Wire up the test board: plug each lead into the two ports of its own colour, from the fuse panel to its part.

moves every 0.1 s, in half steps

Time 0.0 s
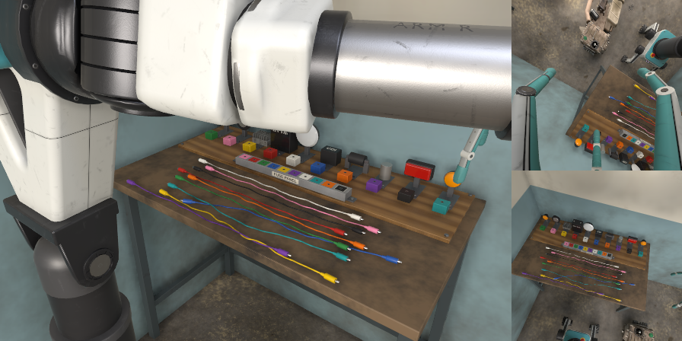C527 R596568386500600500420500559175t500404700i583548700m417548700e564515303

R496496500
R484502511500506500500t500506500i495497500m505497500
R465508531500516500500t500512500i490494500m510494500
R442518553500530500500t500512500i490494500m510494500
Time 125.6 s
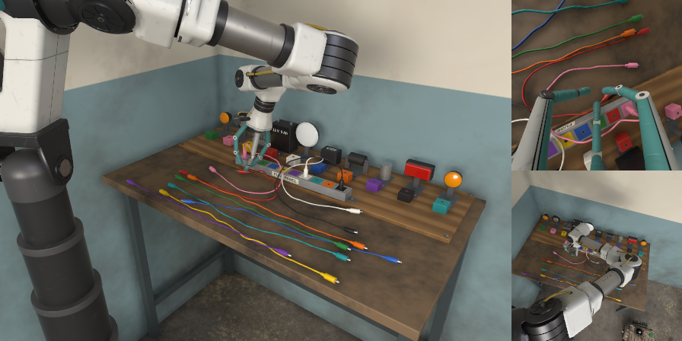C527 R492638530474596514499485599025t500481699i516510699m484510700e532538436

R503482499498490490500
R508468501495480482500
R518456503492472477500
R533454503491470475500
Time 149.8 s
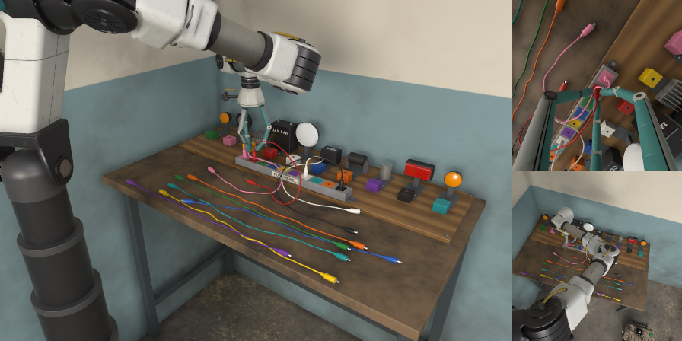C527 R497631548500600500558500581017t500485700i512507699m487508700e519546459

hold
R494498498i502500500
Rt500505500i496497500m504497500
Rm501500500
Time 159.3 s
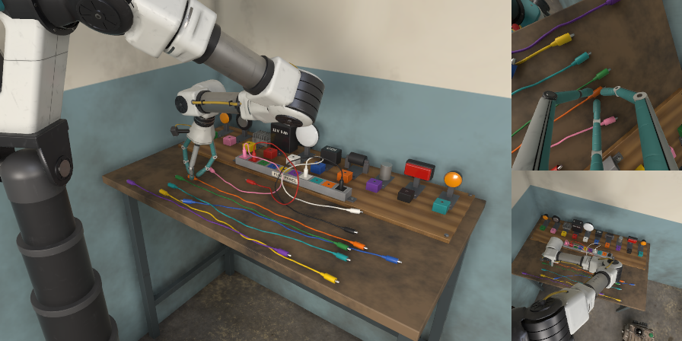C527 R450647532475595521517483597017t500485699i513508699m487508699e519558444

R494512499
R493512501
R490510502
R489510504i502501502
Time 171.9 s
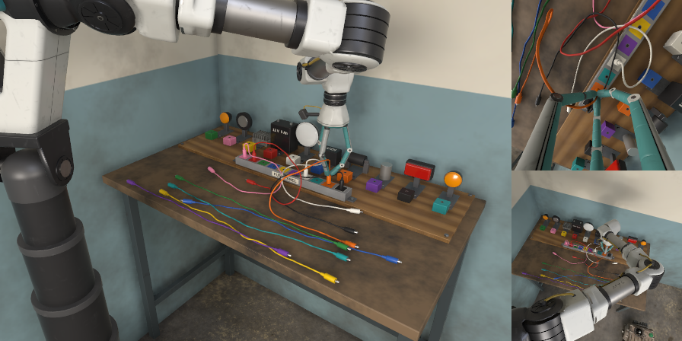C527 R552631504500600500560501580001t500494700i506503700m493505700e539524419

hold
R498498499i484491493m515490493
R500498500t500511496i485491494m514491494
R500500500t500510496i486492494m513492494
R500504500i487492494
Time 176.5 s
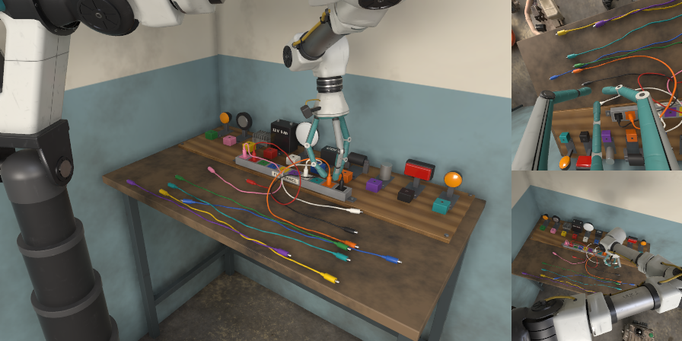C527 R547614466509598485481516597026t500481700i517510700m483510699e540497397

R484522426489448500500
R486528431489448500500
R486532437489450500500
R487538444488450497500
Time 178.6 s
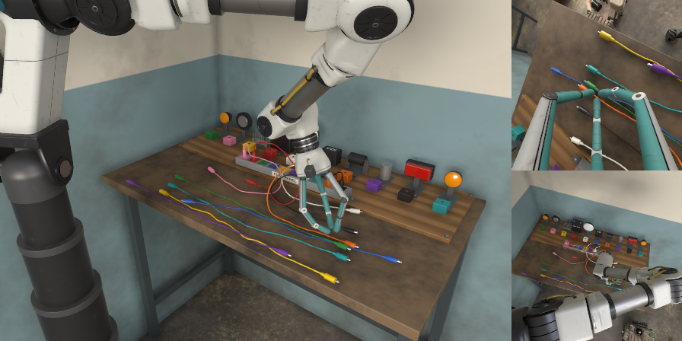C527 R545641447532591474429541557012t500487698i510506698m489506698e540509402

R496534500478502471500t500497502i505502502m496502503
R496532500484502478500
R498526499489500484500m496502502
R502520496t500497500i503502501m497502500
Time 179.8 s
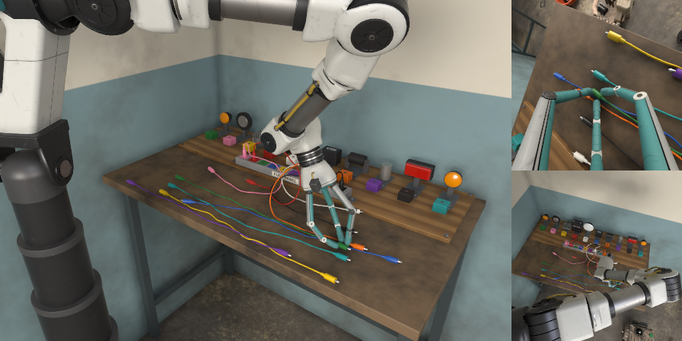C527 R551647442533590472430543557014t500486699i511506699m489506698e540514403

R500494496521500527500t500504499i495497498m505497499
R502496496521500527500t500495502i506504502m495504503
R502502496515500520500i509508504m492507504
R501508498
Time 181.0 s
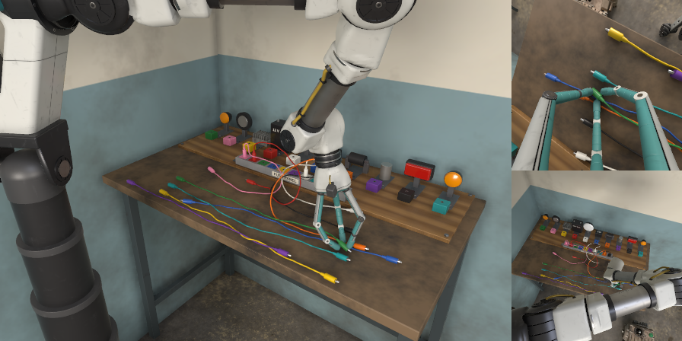C527 R552648442521596483425527561018t500485699i513508699m486508700e540503399

hold
hold
R497506497494500493500i497498500m503498500
R497508497488500486500i496498500m504497500
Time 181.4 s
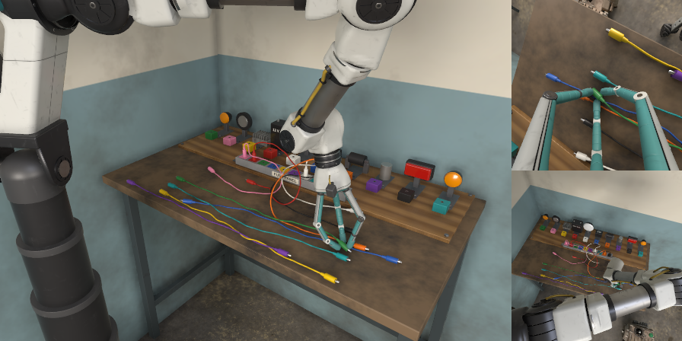C527 R552648442522596482426529560016t500485699i513507699m488507700e540504399

R499508497t500499500m504497500
Rt500503500i497498499m503498499
R502506494495500496500t500508498i491495497m508496497
R501502494
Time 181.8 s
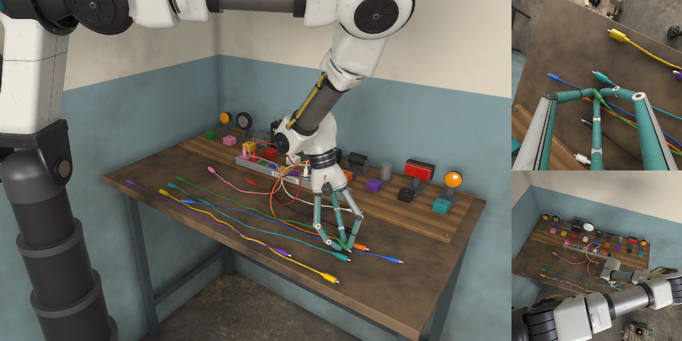C527 R553648441527594478427535559011t500487699i511507699m491506699e540507400

R497488497i491494497m508495497
R494468499t500507498i490493496m509494496
R493446501t500508498i489492495m510494496
R492434503t500509497i488493494m511494495
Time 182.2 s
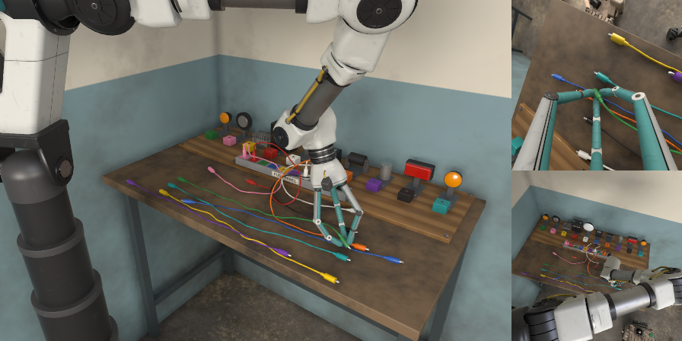C527 R552643441527594478427535559009t500489698i510506699m491505699e540505400

R493444501t500509497i486492494m513493495
R493466501t500509497
hold
Rt500507498i489494496m510495496
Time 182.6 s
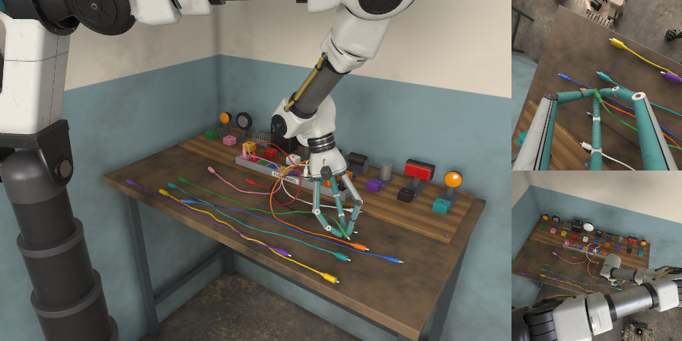C527 R552638442527594478427535559009t500489698i510506699m492504699e540500398

R498496499
hold
R497492501t500509497i486492495m512494495
R492472509503498503500t500515494i479488491m519490491
R485450524504496506500t500516494i478487490m520489491
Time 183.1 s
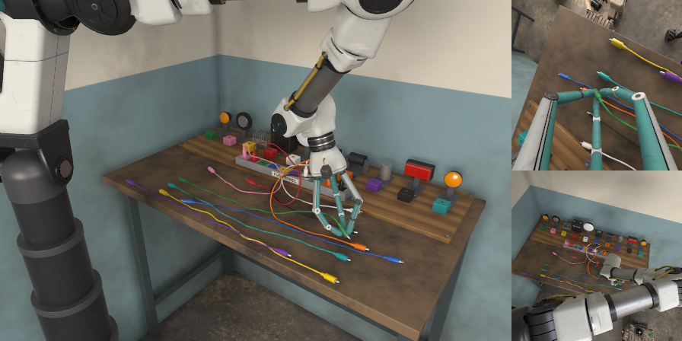C527 R551637442527594478427535559008t500489698i510506699m492504698e540499398

R472432549509490515500e494464478
R459426574512486523500m520489491
R450432596515484526500
R444440609515482526500
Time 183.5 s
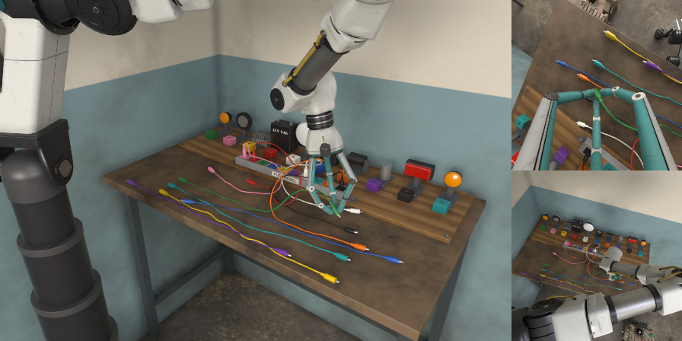C527 R546627452519597484421524556007t500490698i510506699m492504698e539495395

R439450617515482526500
R436458623513484525500
R438464624514484523500
R437468625512486523500
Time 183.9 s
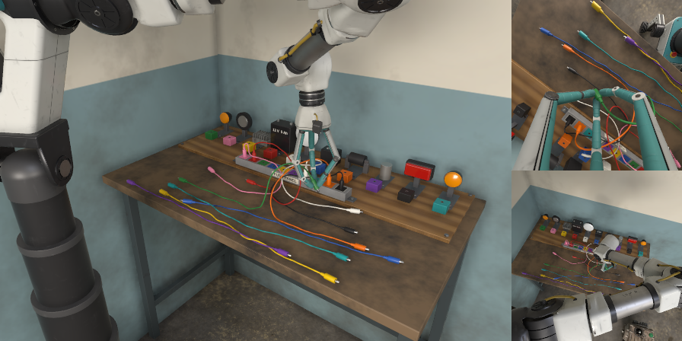C527 R536620472506600493413509549007t500490698i510506699m492504698e540500399

R439472626515486522500
R438476628514486523500
R439480626514484523500
R440482629514484523500
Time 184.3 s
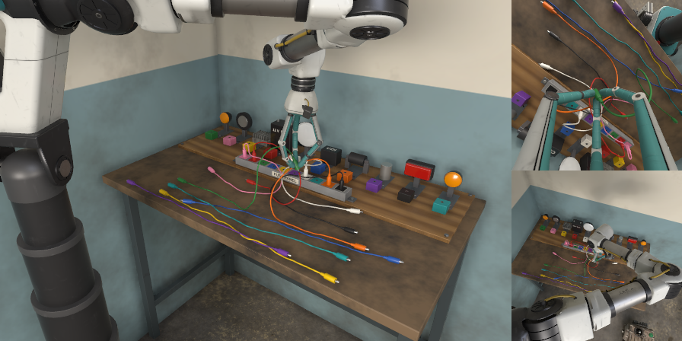C527 R527617490496600499410497543007t500490698i510506699m492504698e541510407

R442486630516484524500t500514495m521490491
R444488630516482524500
R446494629517482527500
R448496630518480529500
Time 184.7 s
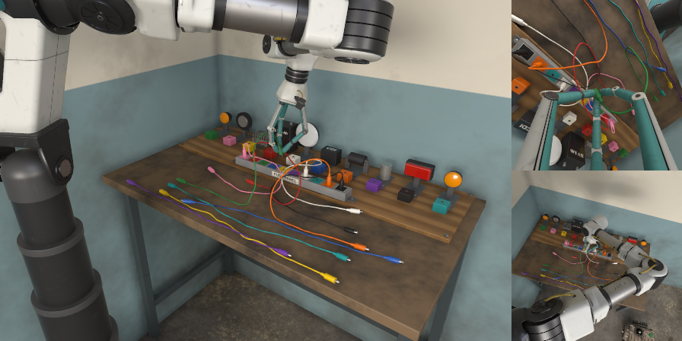C527 R517615513481598507408479533007t500490698i510506699m493504698e539522419

R453504624521478533500e475560587
R460508618523476534500t500516494i476486489m522489490
R470514600524476536500t500514495i477487490m520490491
R480518583522476536500
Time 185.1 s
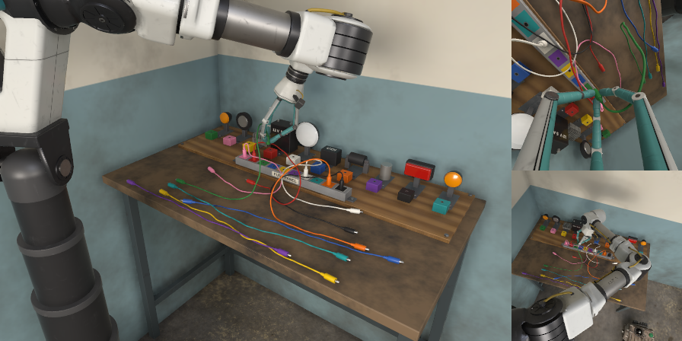C527 R509616533462591513410460518007t500490698i510506699m493504698e535532433

R489526561517482527500
R493530543
R496524524506496507500t500515495i478488490m520489491
hold
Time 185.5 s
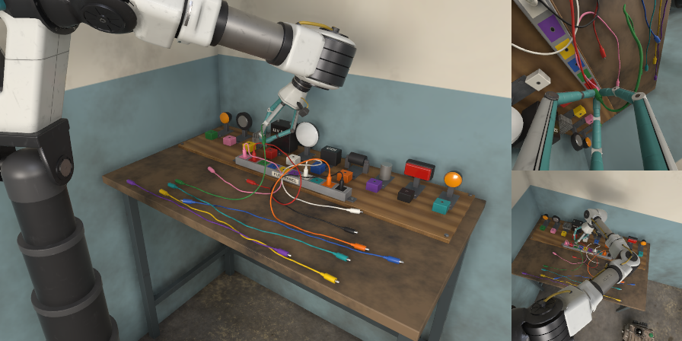C527 R507620542450585515415448508007t500490698i510506699m492504698e531538441

hold
hold
hold
R499516497500500500500
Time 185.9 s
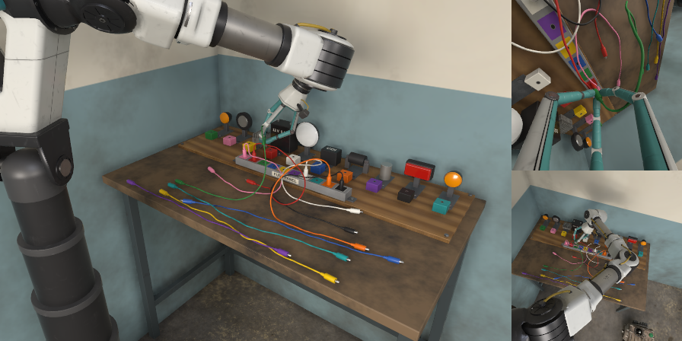C527 R507621542449585516415448508007t500490698i510506699m492504698e530539441

R500534496499498502500
R500544496497498503500
R501542498
R501532503
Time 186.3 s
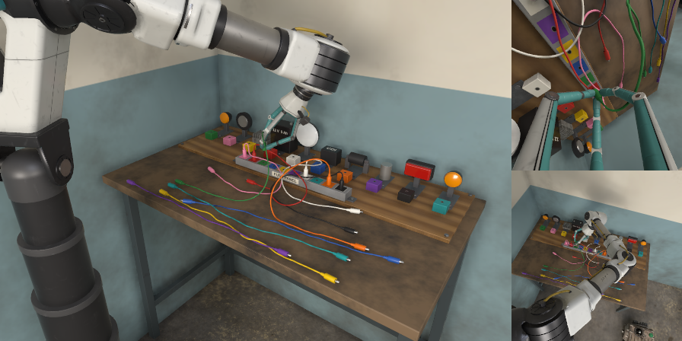C527 R507627542448584514416447508007t500490698i510506699m492504698e529541443

R504524506
R506520507500500500500
R505518509
R504518506
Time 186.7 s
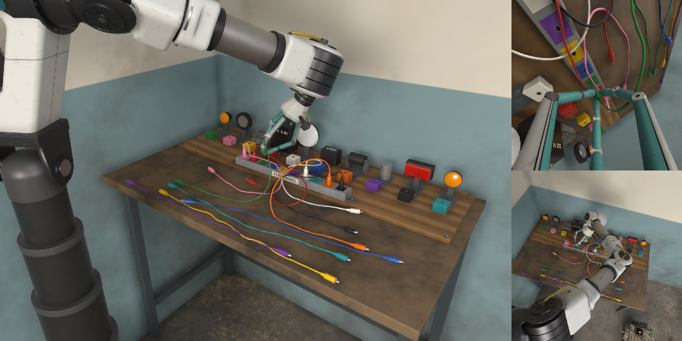C527 R508631543448584514416446508007t500490698i510506699m492504698e526544446

R501520503
R498518499
R497516497
R496510494
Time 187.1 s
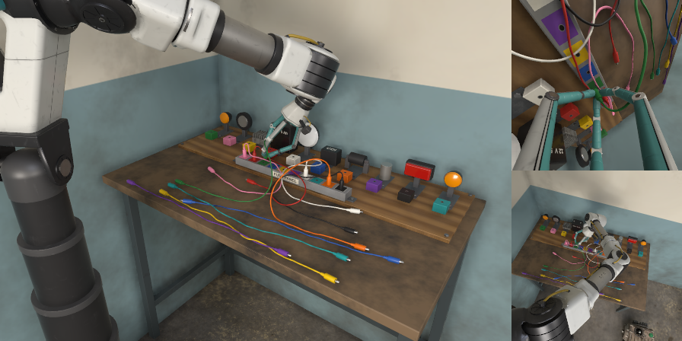C527 R509635544448584514416446508007t500490698i510506699m492504698e525545447

R492504492
R491500490
R491498490
R491498492
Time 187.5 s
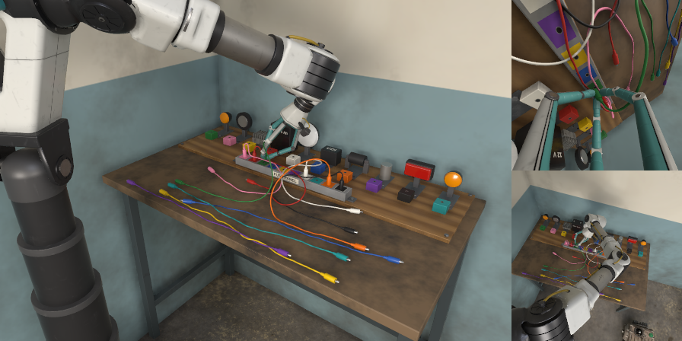C527 R508636543448584514416447508007t500490698i510506699m492504698e525545446

R491500492
R491502490
R494502489
R499504493
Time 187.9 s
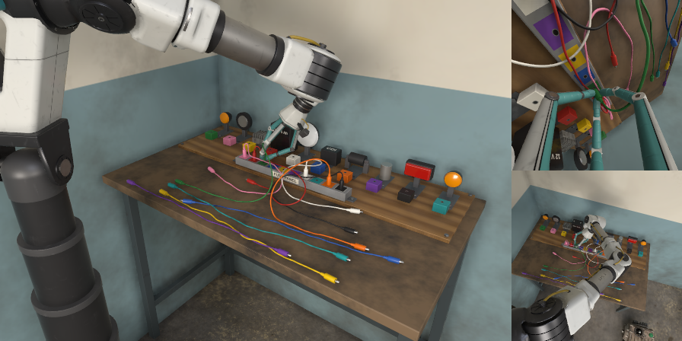C527 R507636542448584514416447508007t500490698i510506699m492504698e526545445

R503504499t500518493i475485488m523487489
R497504503t500520492i471483486m526485487
R492506503t500522490i469481483m529483484
R493506497i469481484
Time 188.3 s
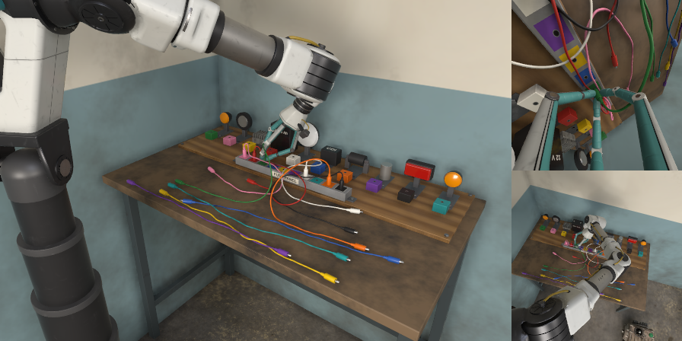C527 R507636542448584514416446508006t500491697i510506699m493504698e525546445

R495506491
R499506493
R501508498
R498508499
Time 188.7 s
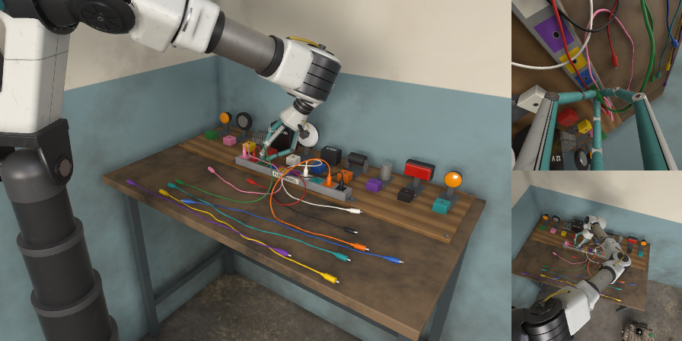C527 R507637541448584514416446508006t500492697i510507699m493505698e526546445

R494508499
hold
R495508496
hold
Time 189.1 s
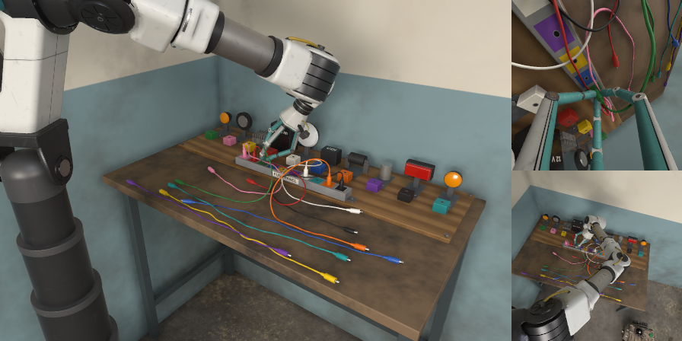C527 R507637542448584514416446508006t500493696i510507699m493505698e525546446

hold
R495502496t500517494i472482486m526484487
R495496496t500507498i485489493m513492494
Rt500494502i500498499m498500500
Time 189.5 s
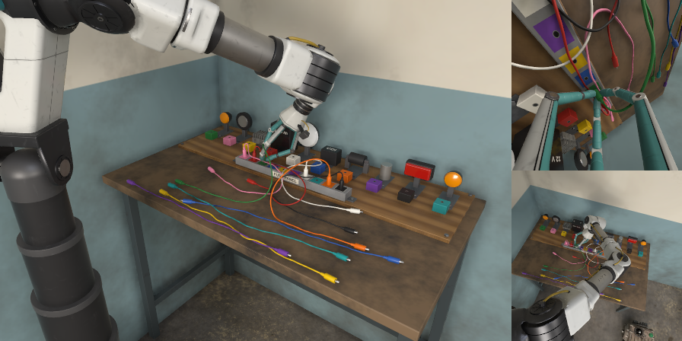C527 R507637542448584514416446508008t500491697i510507699m492505698e525546445

R494496498499500497500t500492502i504501500m494503501
R492492499497500488500t500492502i504502500m493504501e506488502
R489486500493500475500t500494502i503501501m494504502
R487480501491500466500i501500501
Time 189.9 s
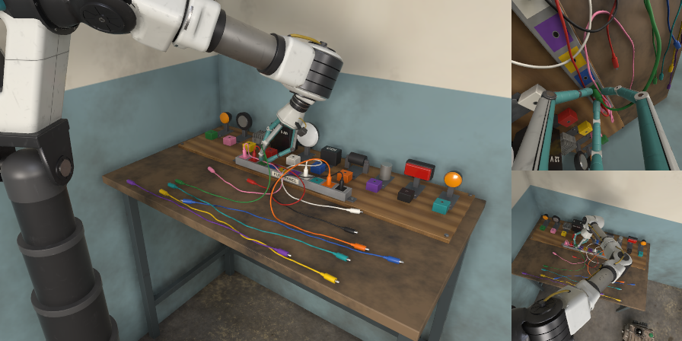C527 R507636541454588512412453509021t500483700i514508699m486508699e526545445

R485480500491498461500t500499501m499501501
R487478501489498460500t500506498i494496498m507496498
R487478501489500460500t500502499i499500499m501500499
R486476503489500460500t500501500i500501500m500501500
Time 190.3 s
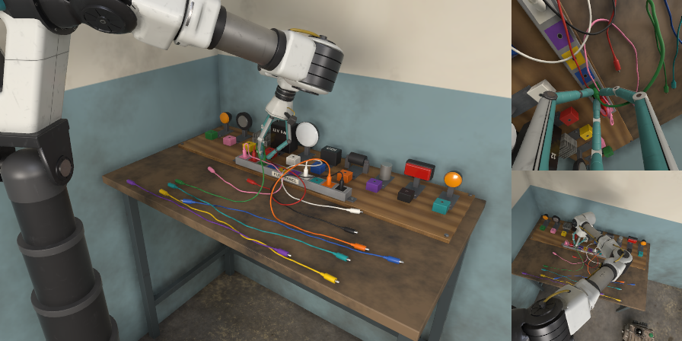C527 R507634541474596506404473510015t500485699i512507699m488506699e527542446

R486478503490500458500m498502501
R486478503490500458500i501500501m499501501
R487478501491500461500
R488482502493500471500
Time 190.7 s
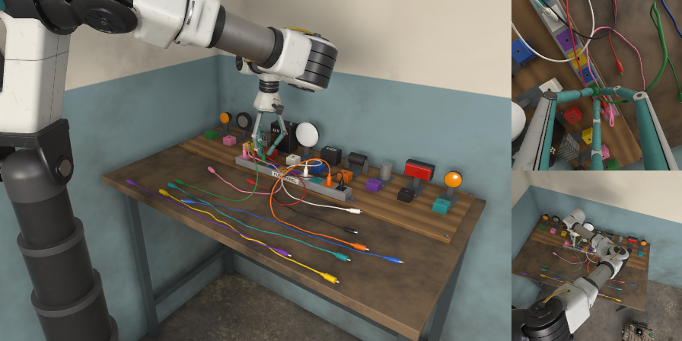C527 R506632541495600501401495511017t500485700i513507700m487507700e525542451

R494488499
hold
hold
hold
Rt500503500i497499500m503499500
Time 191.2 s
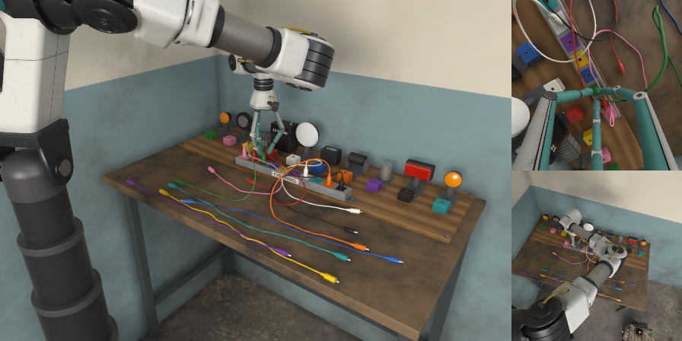C527 R506631541500600500401500511017t500485700i513507700m487507700e524542452

Rt500505500i495498500m504498500
Rt500505500i495498500m504497500
Rt500505500i495497500m504497500
Rt500505500i495497500m504497500
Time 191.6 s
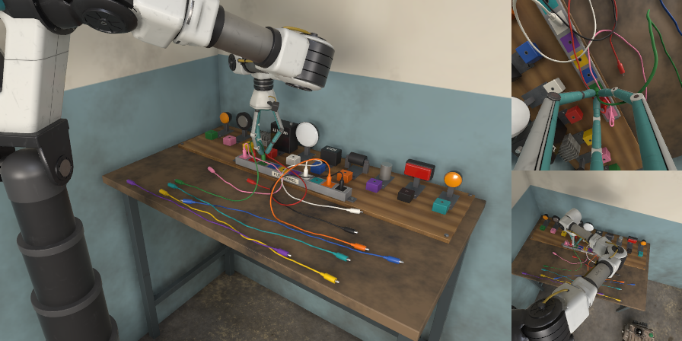C527 R506631542500600500401500511006t500491700i508505700m492505700e524542452

Rt500505500i495497500m505498500
Rt500502499i498499499m502499499
Rt500507498i492495497m508496497
Rt500511496i486492494m514493494
Rt500513495i483490493m517491493
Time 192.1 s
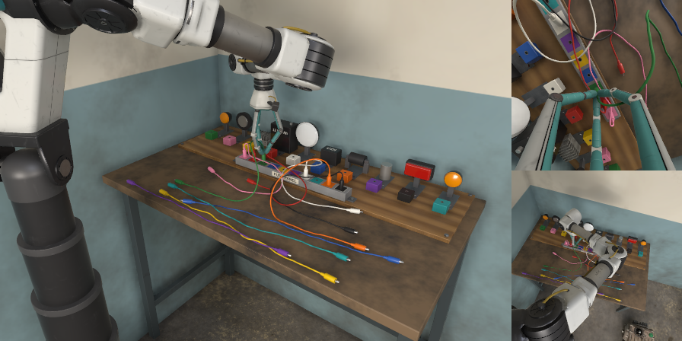C527 R506631542500600500401500511001t500494700i506504700m493504700e524542452

Rm516491493
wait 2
R499498497t500511496i485491494m514492494
R501500498t500510496i486492494
R501502498t500509497i487492495m513493495
R501504498m512493495
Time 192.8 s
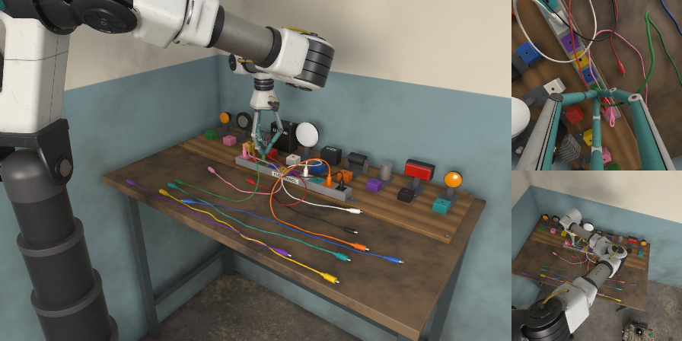C527 R506631541500600500401500511001t500494699i506504700m493504700e524542452

R499508497i488493495
R497512497t500508497m511494496
R497518497
R498522495
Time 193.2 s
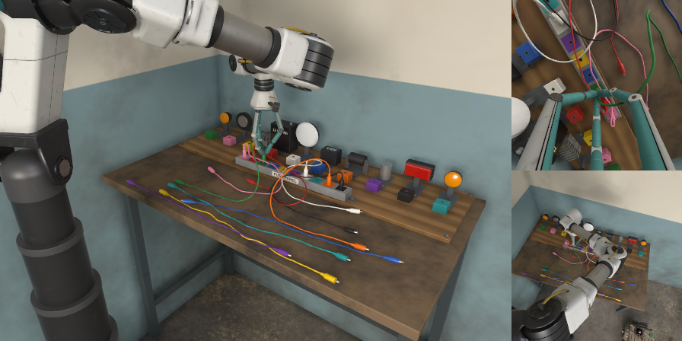C527 R507631542500600500401500511001t500494699i506504700m493504700e524542453

R498524495
R499528493i489493496
R499530493
R499528493
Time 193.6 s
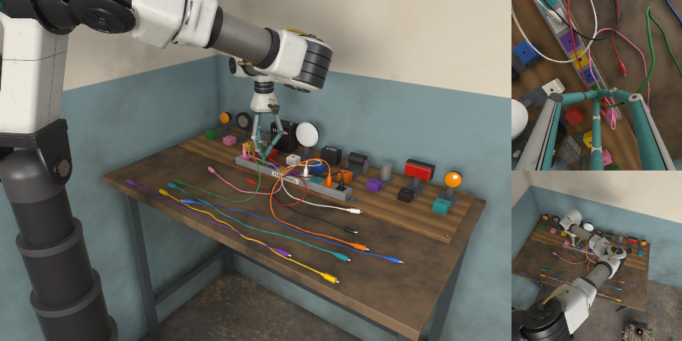C527 R507633542500600500401500511001t500495699i507504700m493503699e524543453

hold
hold
hold
R498516495
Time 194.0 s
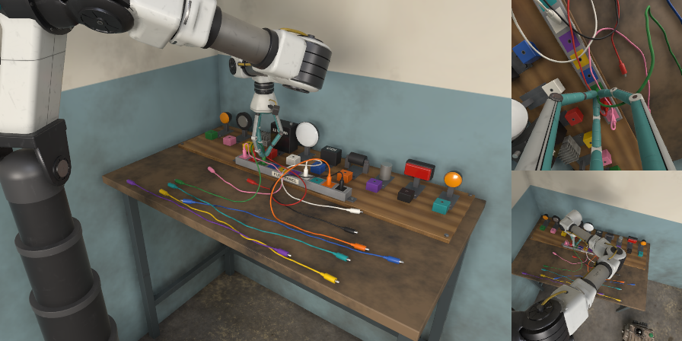C527 R507633542500600501401500511001t500495699i507504699m493503699e524543453

R498510495
R498502495
R498498495
R497496497
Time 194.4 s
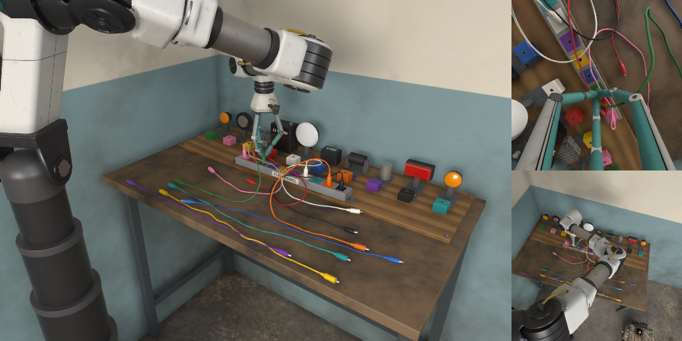C527 R507633542500600500401500511001t500495699i507504700m493503700e524543453

R497494497
hold
hold
hold
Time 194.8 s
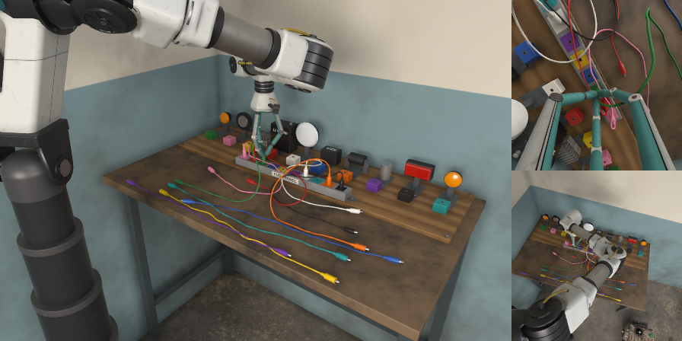C527 R507633542500600500401500511001t500495699i507504700m493503700e524543453

hold
hold
R497496497
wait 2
R495496496t500506498i491494496m509496496
Rt500498499i499499498m502500498
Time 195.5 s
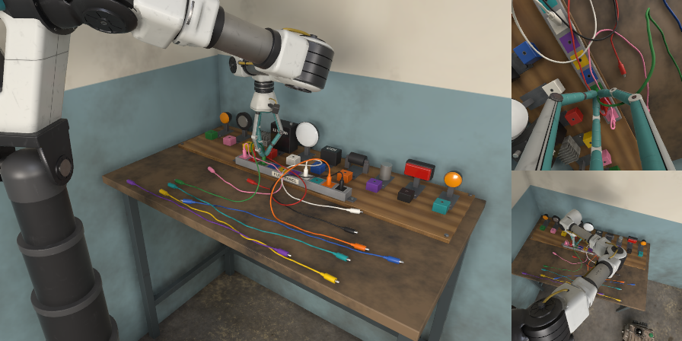C527 R507632541500600500401500511002t500494699i506504700m492503700e524543452

R495494496t500489500i507504499m494505499
R495488496t500487500i510506499m491506499
R495464496i510506500m491507500
R489440495i505503500m493505500
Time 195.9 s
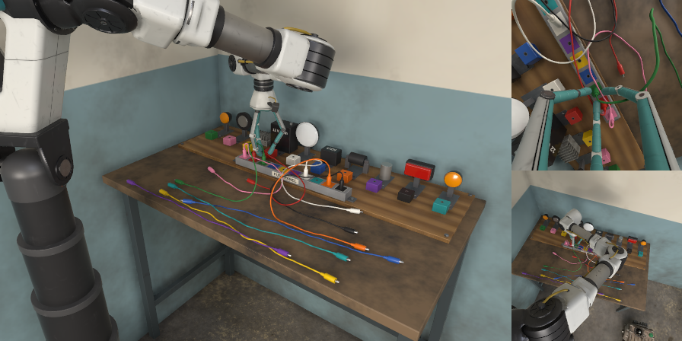C527 R506631541500600500401500511023t500481699i515509699m485508699e524542452

R474420489500504500500e518466495
R456412481499508502500m500500501e517468492
R448426475500522504500e516476489
R443444475499534508500m502499500
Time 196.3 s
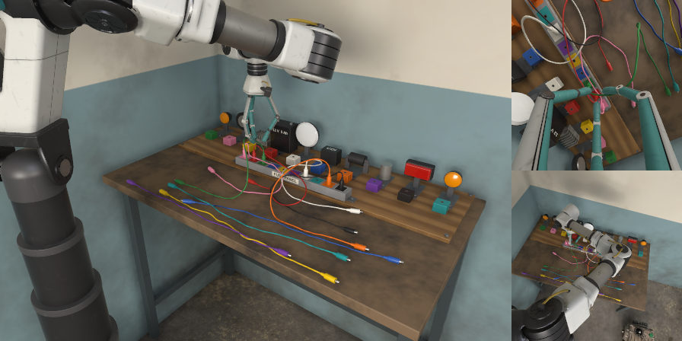C527 R500618538499600500402499518027t500481699i517510699m482511700e527538451

R440462472498542510500
R437470470498546510500
R431478468498548510500
R425480468498548510500
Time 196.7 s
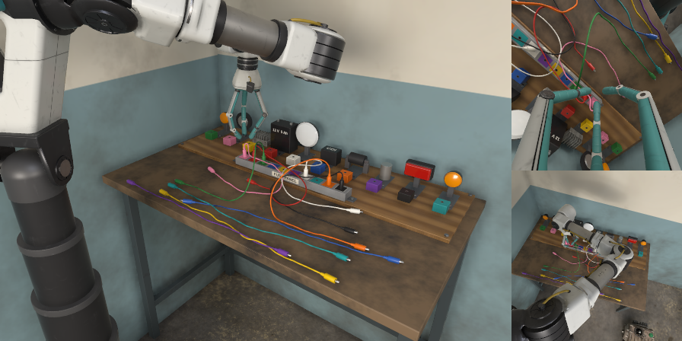C527 R490614534494600500409494541026t500481699i517510699m483510699e528537448

R420486463497548512500
R416490462497548512500
R414494461498550510500
R413498460498550510500
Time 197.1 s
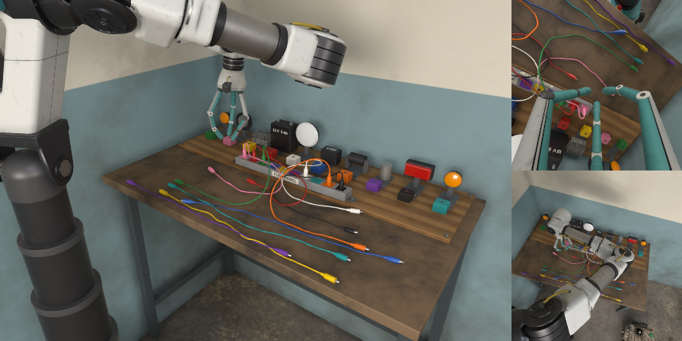C527 R477612529488599502424490564026t500481699i517510699m483510699e528539446

R411504459498548510500
R411508459499548513500
R413512460499548513500
R416516462500548511500
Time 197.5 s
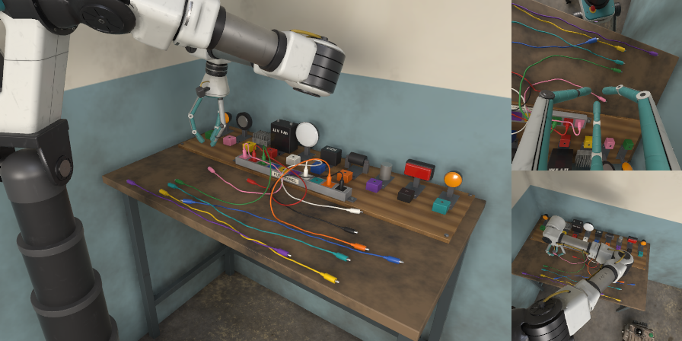C527 R465614523484599504441487579026t500481699i517510699m483510699e528543444

R420520463498548510500
R424526465498548510500
R431530468498550510500
R439532469500550511500
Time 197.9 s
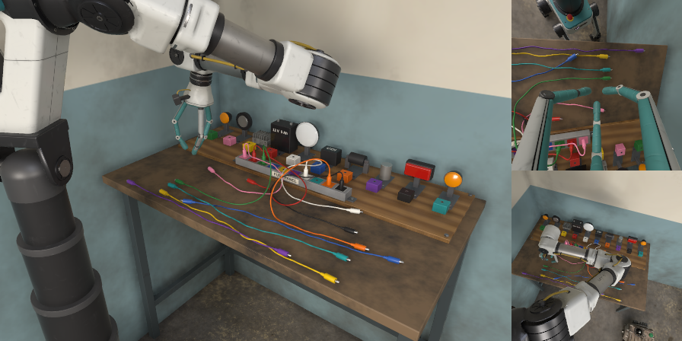C527 R452618518480598509468485593026t500481699i517510699m483510699e526548442

R446536473500550511500e493528475
R452540475499548513500
R459544480497548512500
R466546483498546510500
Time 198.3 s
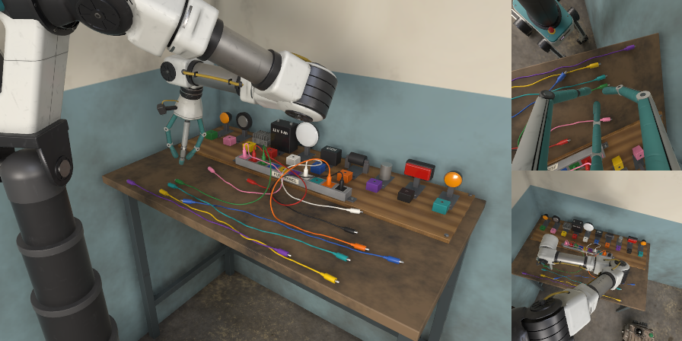C527 R445625515477596513494485599026t500481699i517510699m483510699e524553439

R475552487499540508500
R481558489499532506500
R486560492500520504500
R492554494
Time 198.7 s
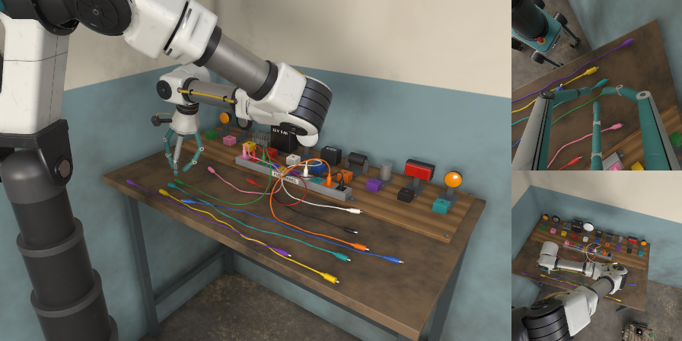C527 R442632514476596516511486598026t500481699i517510699m483510699e522559435

R495538496
hold
hold
hold
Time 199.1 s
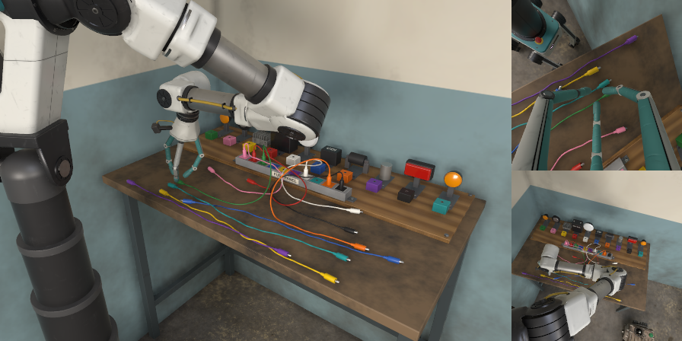C527 R442637513476596517512486598026t500481699i517510699m483510699e520561434

hold
R498498499
hold
hold
R497498501
hold
hold
R498498499
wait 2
R488510508502502501500t500504500i497498500m503498500
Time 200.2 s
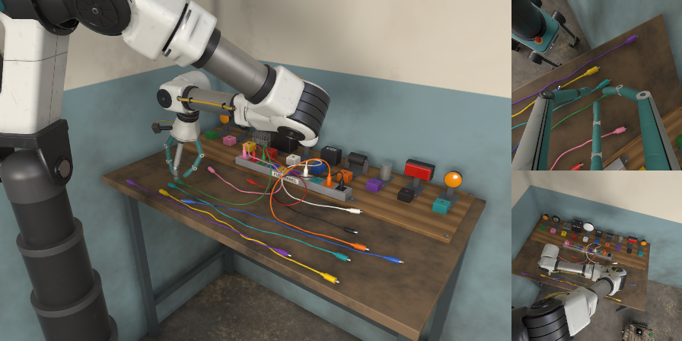C527 R442638514476596517512486598026t500481699i517510699m483510699e520561434

R478522516503502503500
R469532521505502504500t500501500i500499500m500499500
R470534520t500509497i488493496m512493496
R476532516t500501500i499499500m501499500
